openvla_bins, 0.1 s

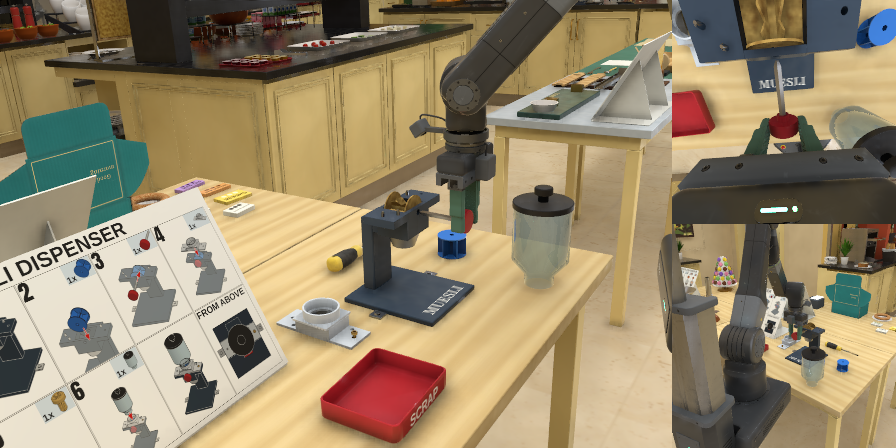R 210 -6 1091, 6 93 36, 59 -33 74, 38. Base. Camera 1325, -6 -93 -36

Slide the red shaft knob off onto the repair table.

131 136 124 127 119 123 65 128 128 128
